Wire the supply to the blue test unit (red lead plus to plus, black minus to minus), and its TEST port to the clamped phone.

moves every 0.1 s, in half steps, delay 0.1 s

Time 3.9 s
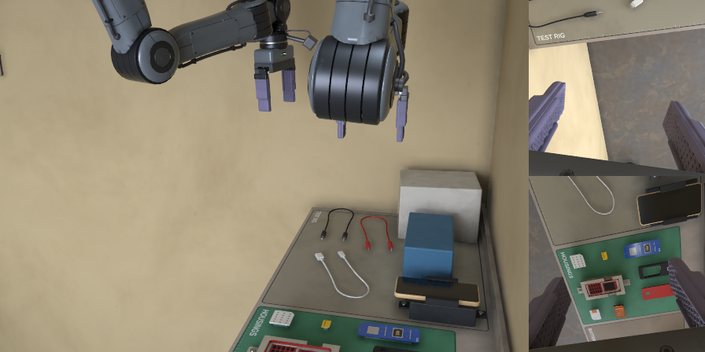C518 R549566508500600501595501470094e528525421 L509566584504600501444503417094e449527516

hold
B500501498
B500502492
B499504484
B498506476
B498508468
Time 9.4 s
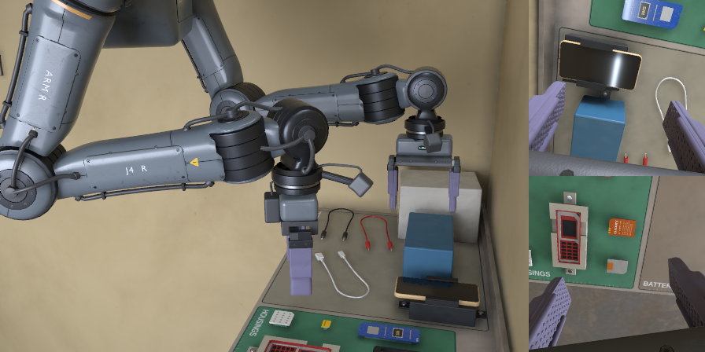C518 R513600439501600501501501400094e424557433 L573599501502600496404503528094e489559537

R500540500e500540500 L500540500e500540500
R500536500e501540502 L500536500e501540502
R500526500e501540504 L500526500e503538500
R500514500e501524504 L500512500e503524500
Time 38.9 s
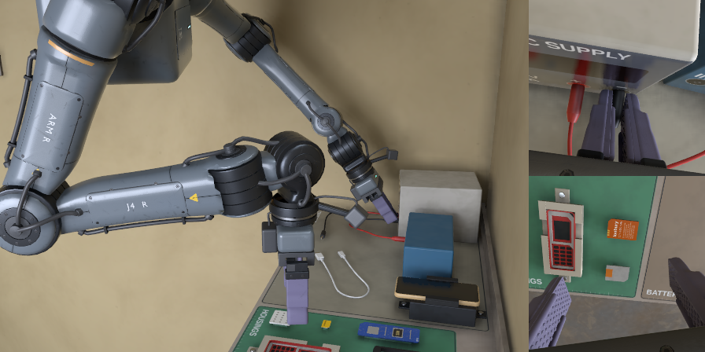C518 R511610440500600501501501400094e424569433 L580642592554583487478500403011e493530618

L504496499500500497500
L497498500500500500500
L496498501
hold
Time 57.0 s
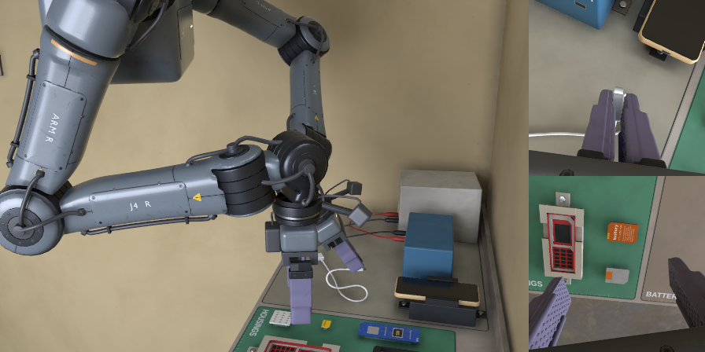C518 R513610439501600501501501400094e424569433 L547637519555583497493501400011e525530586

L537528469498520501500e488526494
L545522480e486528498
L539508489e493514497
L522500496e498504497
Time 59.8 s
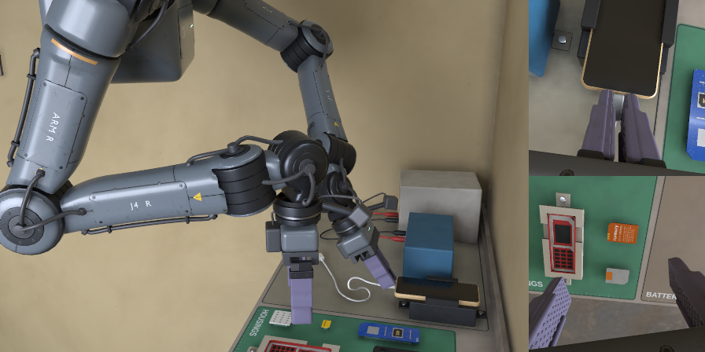C518 R513610439501600501501501400094e424568433 L561641509553584485473500404011e525533583

L496500501500500500515
hold
hold
hold
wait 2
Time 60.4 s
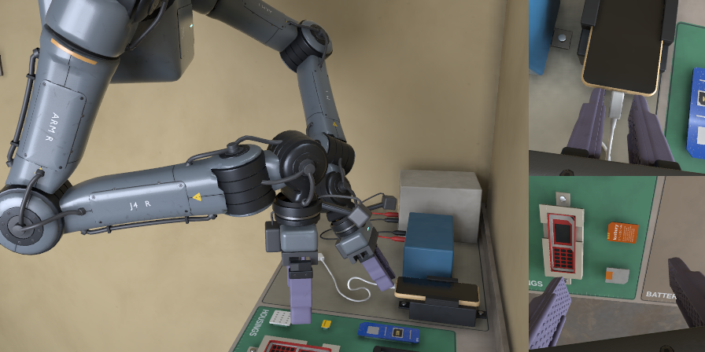C518 R513610439501600501501501400094e424568433 L561641509553584485473500404026e525533583

L500486500
L494464502
L488452514500490500500
L479456530500472500503
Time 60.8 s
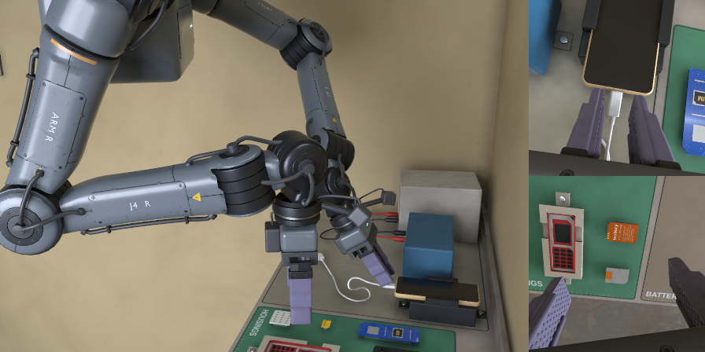C518 R513610439501600501501501400094e424568433 L560637509553584485473500404026e525531585

L473472542501456502504
L474490549501448502500
L475500550500444500506
L473504552500444500500
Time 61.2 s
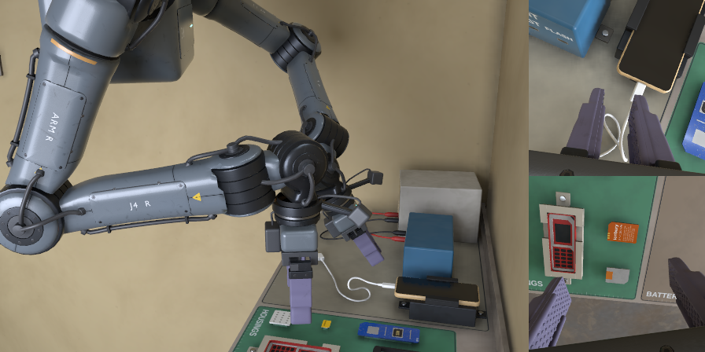C518 R513610439501600501501501400094e424568433 L555631518554584501502500400026e518536591

L470504551500444500500
L471502553502444499500
L471502553502444499504
L470502551500444500500
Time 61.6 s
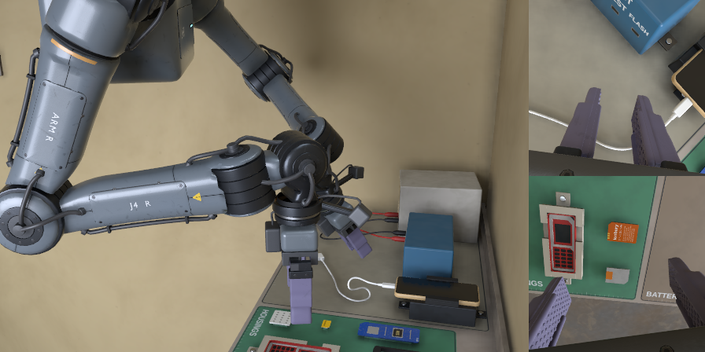C518 R513610439501600501501501400094e424568433 L549631529549584523543500410032e501552593

L470502551500444500500
L470502551500442500500
L469502549502442499504
L466502549502444499500
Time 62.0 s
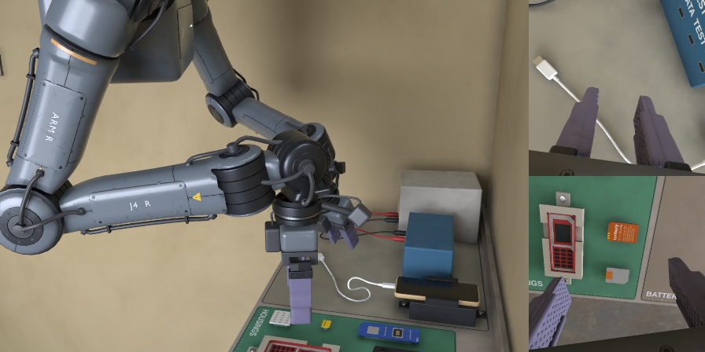C518 R513610439501600501501501400094e424568433 L542632541534584542578500437036e480565589

L468500548500444500500
L468500548500444500500
L468512545503448500504
L472530543503454500500
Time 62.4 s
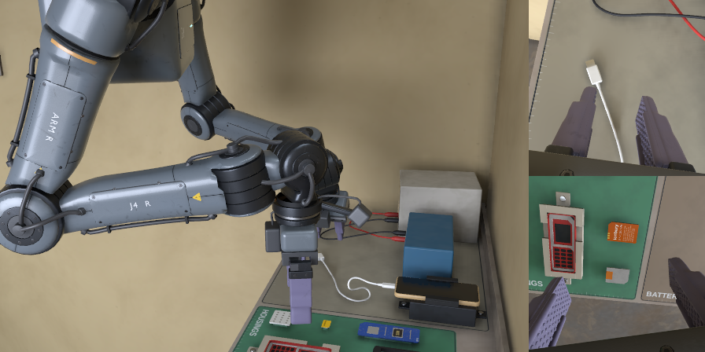C518 R513610439501600501501501400094e424568433 L535632552513584552597500476040e466570584

L480542534500466500500
L491544521499484498500
L497532510
L500514503500500500500
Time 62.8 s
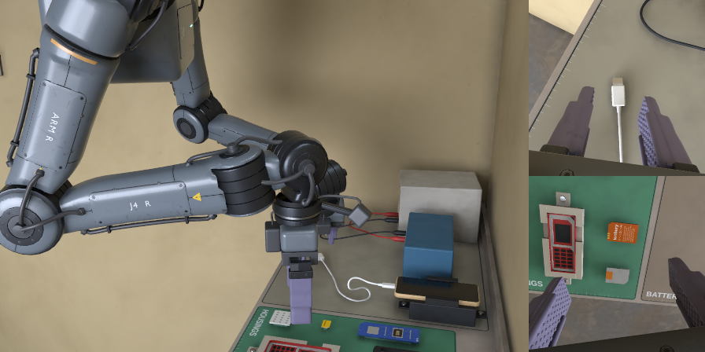C518 R513610439501600501501501400094e424568433 L530640559499584554600500501044e464571582

hold
L502500499
hold
hold
L505516506500500500490
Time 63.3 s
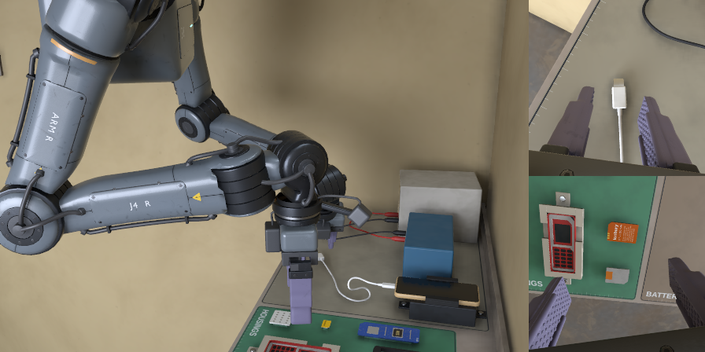C518 R513610439501600501501501400094e424568433 L530642560499584554600500501044e465571583

L509532513502502499489
L509530513
L504524509
L501522504
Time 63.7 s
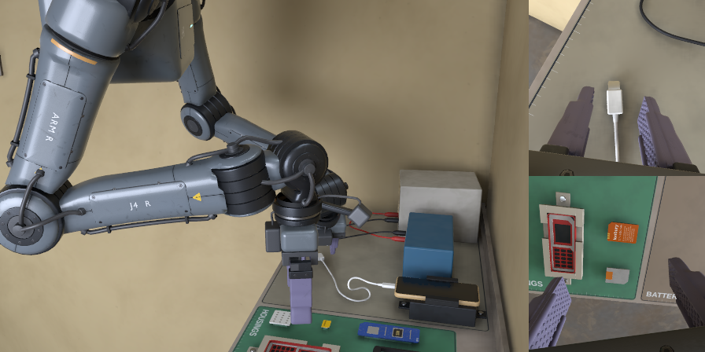C518 R513610439501600501501501400094e424568433 L532647562500583555600500500044e468570584

L498518504
L500510503
L501502502
L501502502500500500467
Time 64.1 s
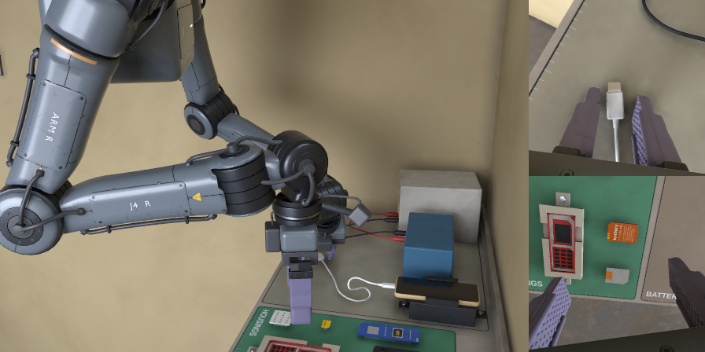C518 R513610439501600501501501400094e424568433 L532651562500584555600500500033e470569584

hold
hold
hold
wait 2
L503478500500510500500
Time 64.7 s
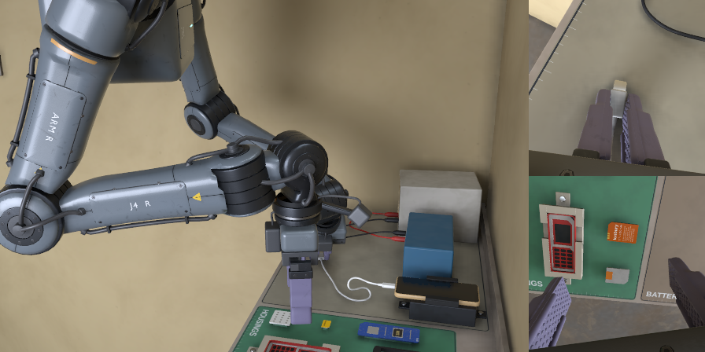C518 R513610439501600501501501400094e424568433 L532651562500584555600500500015e470569584

L506458498500522500500
L516462495499536498500
L526478491500548500500
L532486489500554500500
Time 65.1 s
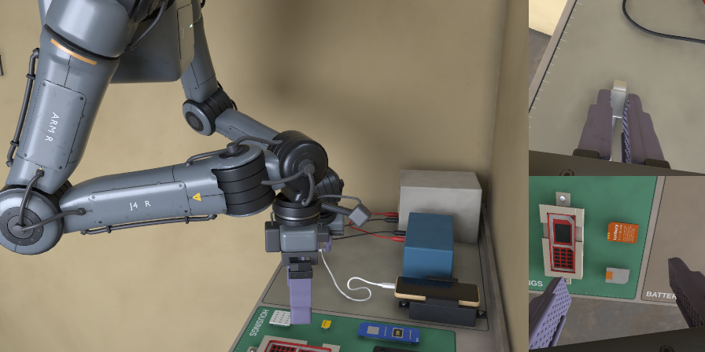C518 R513610439501600501501501400094e424568433 L534644562509584554599499484015e469567589

L532490489500556500500
L531492488500556500500
L529492486498556501500
L529492486498556501500
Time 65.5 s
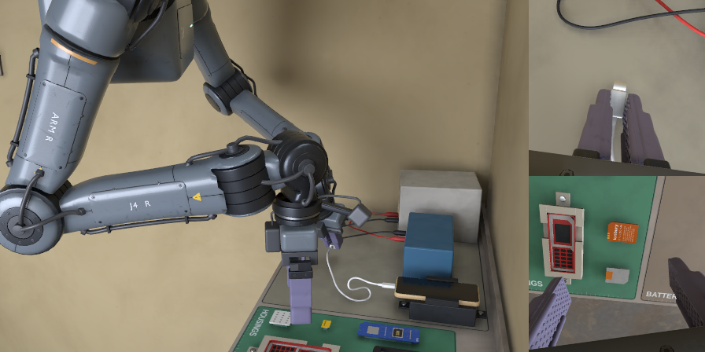C518 R513610439501600501501501400094e424568433 L541642559531583546583499445015e482557600

L527494486500556500500
L525494487500554500500
L524492485500554503500e557428518
L524492485501556502500e545436514
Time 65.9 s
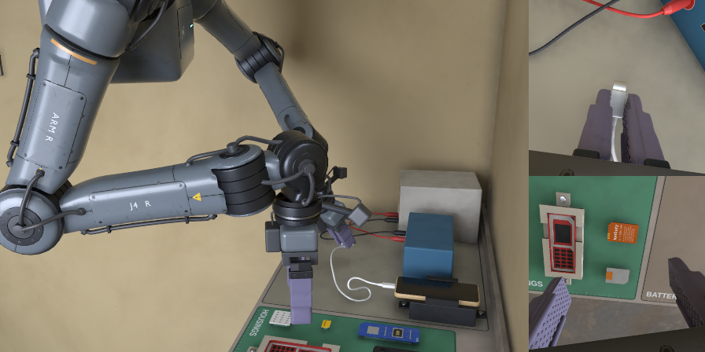C518 R513610439501600501501501400094e424568433 L547640556547583529553499415015e500539607

L524492485500556500500
L524492485500556500500e519454513
L524492482500556500500e498470518
L523492484500556500500e485484521
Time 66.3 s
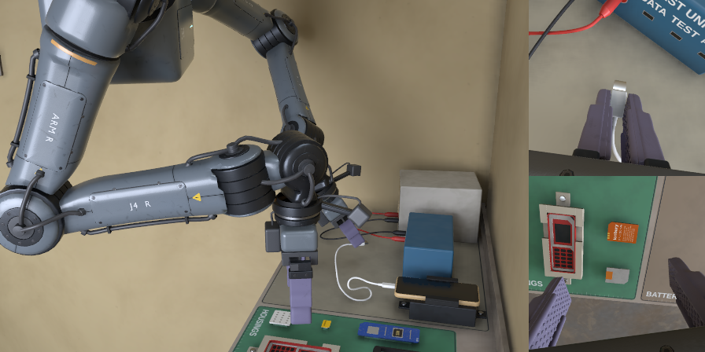C518 R513610439501600501501501400094e424568433 L553638553554584507513500401015e508527610

L525496484500552500500e491488514
L537514483499536498500e511498492
L549528482500520500500
L547522483500508500500
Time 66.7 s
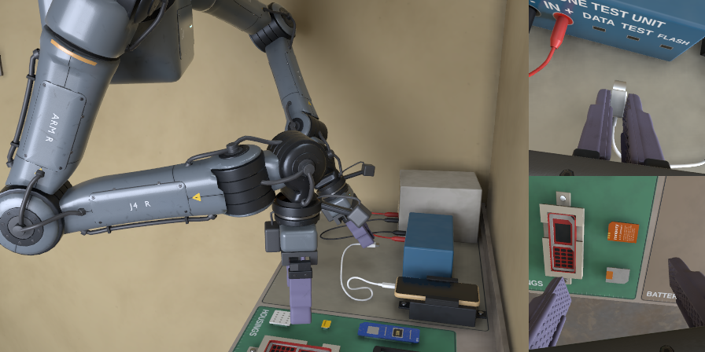C518 R513610440501600501501501400094e424568433 L559638549554583487477500403015e508525611

L537508490
L520500498
hold
hold
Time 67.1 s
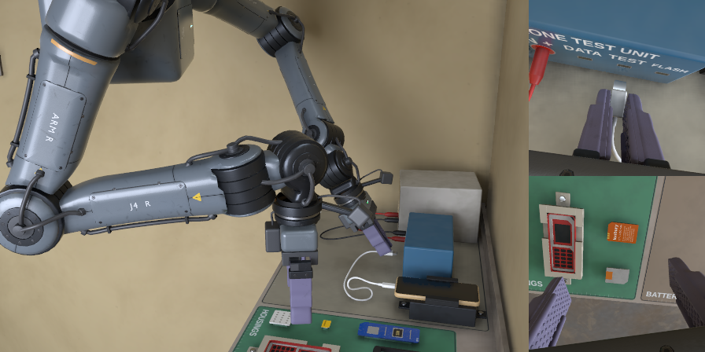C518 R513610439501600501501501400094e424568433 L567641546553583485474500404015e512526607

hold
L509500496
L517500493
L520500493501500502500
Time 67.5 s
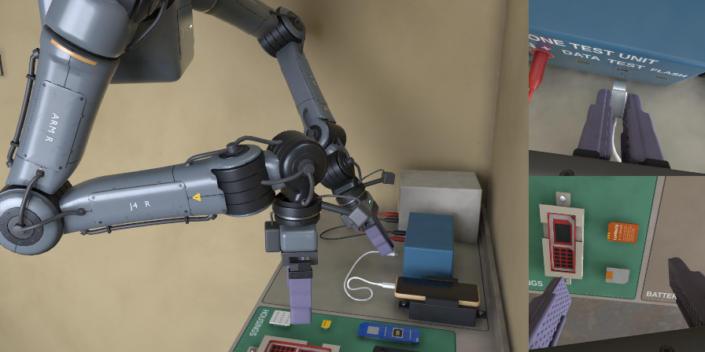C518 R513610439501600501501501400094e424568433 L569641546553583485474500404015e512526606

L519500496
L518498494499500498500
L520498493
L526496491499500496500
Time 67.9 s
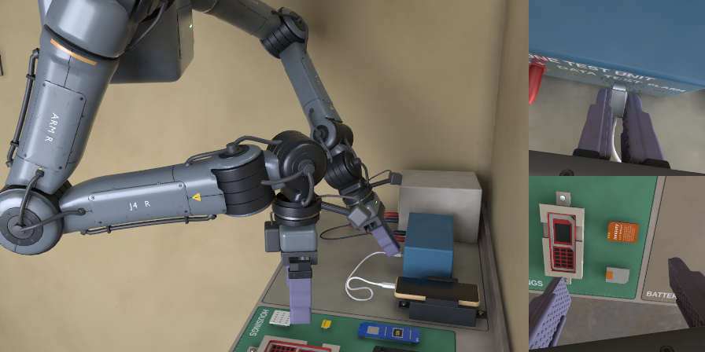C518 R512610440501600501501501400094e424568433 L571641545553584485474500404015e514527605

L530492491498500494500
L537490490497500492500
L543490488496500491500
hold
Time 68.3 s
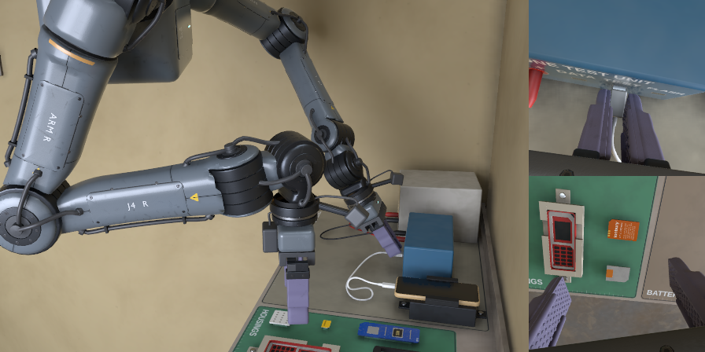C518 R512610440500600501501501400094e424568433 L572641544553584485473500404015e514527604

L535488490
hold
L533490491
L523492494498500494500
L509496496499500498500
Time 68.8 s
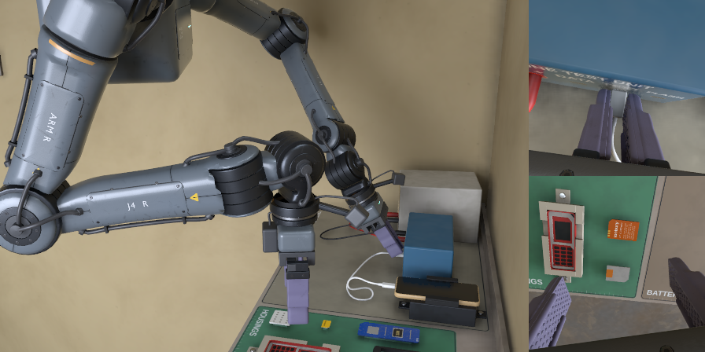C518 R512610440500600501501501400094e424568433 L573641544553583485473500404015e514527604

L502498499
L496500501500500500500
L494500499
hold
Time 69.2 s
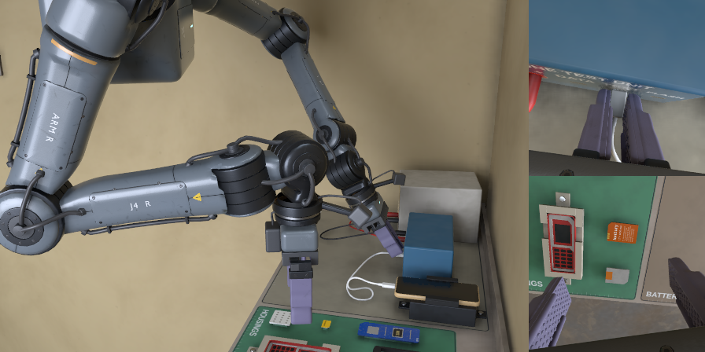C518 R513610439501600501501501400094e424568433 L573641544552584485473500404015e514527604

hold
L498500501
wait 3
L498500501500500500511
hold
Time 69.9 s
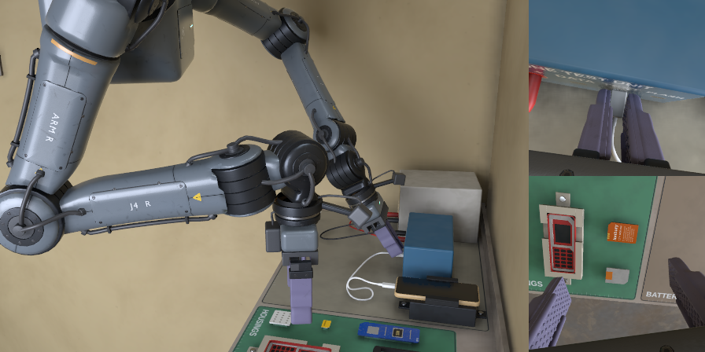C518 R513610439501600501501501400094e424568433 L573641544553584485473500404015e514527604

hold
hold
L497492500
L490472503
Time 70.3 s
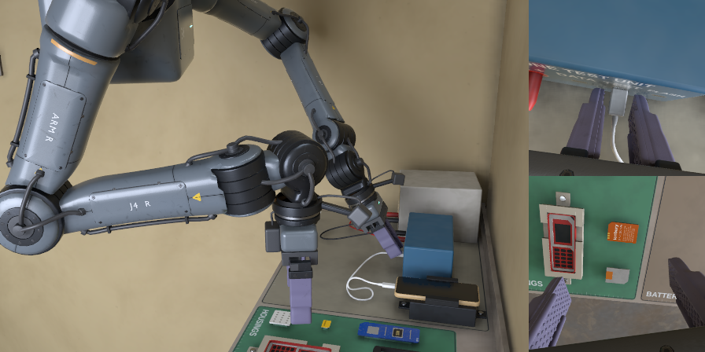C518 R513610439501600501501501400094e424568433 L573641545553584485473500404026e514527604

L483448510499500498514
L476430522499500496500
L472420533498500494518
L470416541497500492500
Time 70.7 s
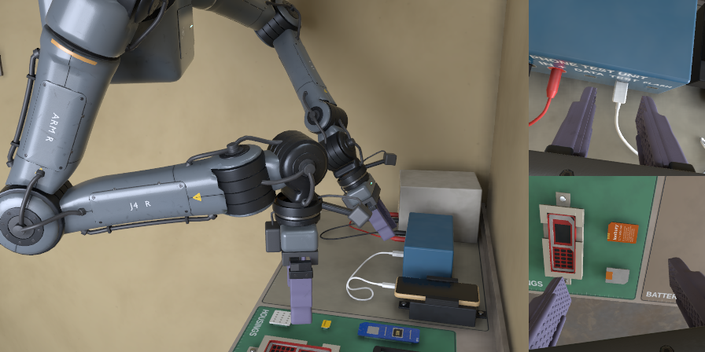C518 R513610439501600501501501400094e424568433 L568629548554582485473500404047e510521612

L468416545497500492519
L468420545497500490500
L474432539499500491509
L479450530498500494500
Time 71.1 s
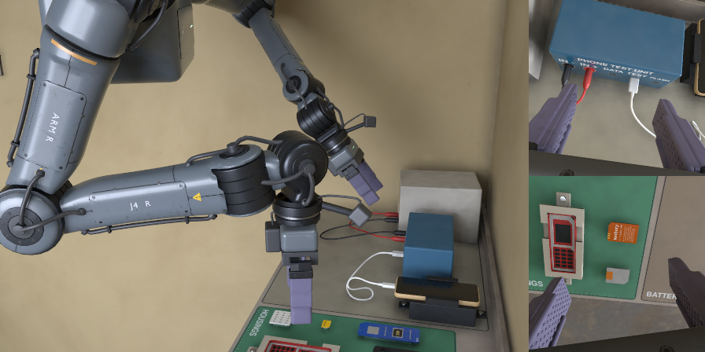C518 R513610439501600501501501400094e424568433 L561610558560578483473500404080e495510625

L490468517
L495486506499500498500
hold
hold
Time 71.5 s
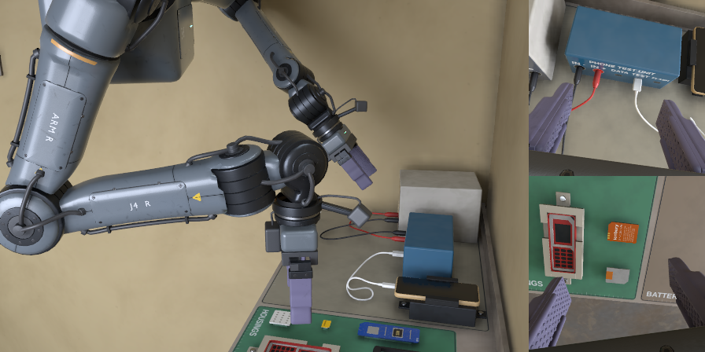C518 R513610439501600501501501400094e424568433 L559604561562577482473500404081e486506630

hold
hold
hold
hold
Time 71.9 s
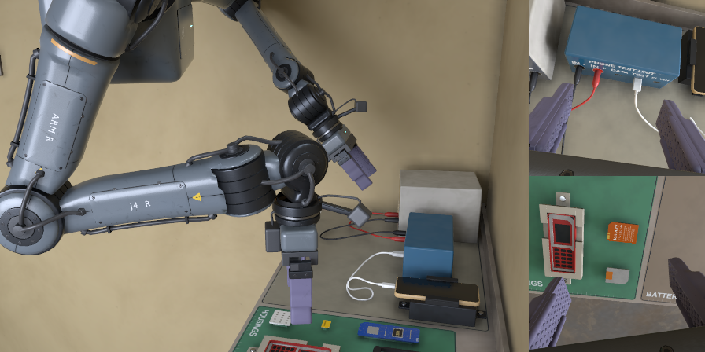C518 R513610439501600501501501400094e424568433 L559605561562577482473500404081e486506630

hold
hold
hold
hold
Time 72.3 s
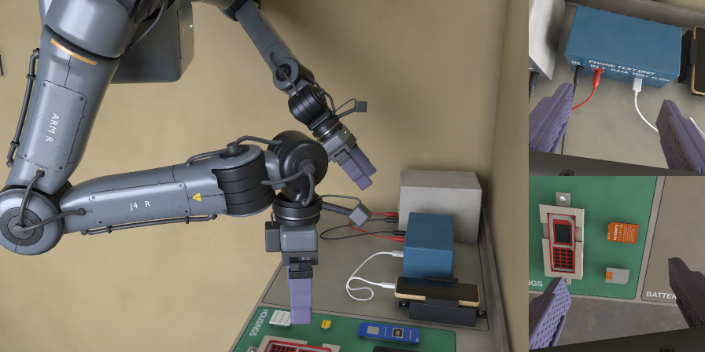C518 R513610439501600501501501400094e424568433 L559605561562577482473500404081e486506630

done
